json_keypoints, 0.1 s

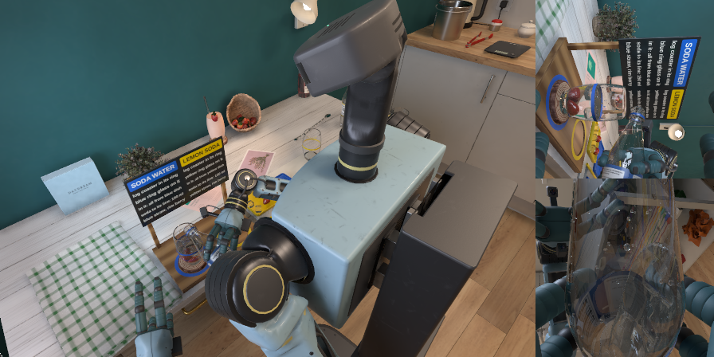R 309 139 145, -37 84 -40, 24 -33 -92, 37, tips 19 -26 129, 19 27 130, -19 32 131, -19 -30 131. L 312 309 166, 86 -51 -7, 3 -8 100, 112, tips 19 66 131, 19 -66 131, -19 -66 131, -19 66 131. Base. Camera -126 384 823, 53 -54 -65, -73 -68 -4
{"right": {"points": [353.8, 38.3, 192.3, 302.3, 148.5, 171.2, 315.9, 129.7, 118.6], "thumb": [18.5, -26.3, 129.3], "index": [18.6, 27.4, 129.9], "middle": [-18.6, 31.7, 130.6], "ring": [-18.6, -30.4, 130.6]}, "left": {"points": [208.9, 370.3, 174.0, 314.2, 304.3, 231.4, 309.8, 314.5, 100.2], "thumb": [18.6, 66.1, 131.1], "index": [18.6, -66.1, 131.0], "middle": [-18.6, -66.1, 131.0], "ring": [-18.6, 66.1, 131.0]}, "base": [0.0, 0.0, 0.000]}

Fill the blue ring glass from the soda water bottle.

{"right": {"points": [343.8, 37.8, 197.4, 296.0, 145.6, 166.4, 308.9, 131.6, 127.9], "thumb": [18.5, -13.8, 126.0], "index": [18.6, 6.6, 124.0], "middle": [-18.6, 6.8, 123.6], "ring": [-18.6, -5.4, 123.6]}, "left": {"points": [208.9, 370.2, 174.2, 314.1, 304.0, 231.5, 309.8, 314.5, 100.3]}, "base": [-0.2, -0.2, 0.000]}
